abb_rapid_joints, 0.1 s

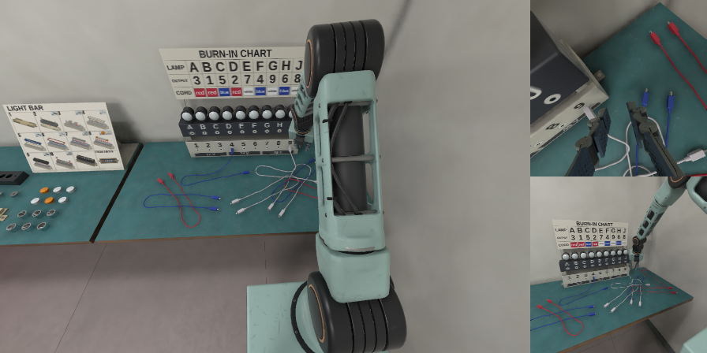R joints -2 42 -7 97 -18 17 38, 668 -81 107, 41 -19 -89, -42 -91 0, 30. Torso joints 357. Camera -3 130 708, 64 -4 -77, -6 -100 0
MoveAbsJ [-2.1,42.1,-7.2,96.8,-17.6,16.9,38.3], vmax, fine, tool0;
g_MoveTo 30.0;
Set_torso [356.6];

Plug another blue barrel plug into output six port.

MoveAbsJ [-9.3,44.7,-16.4,93.8,-14.6,21.4,49.8], vmax, fine, tool0;
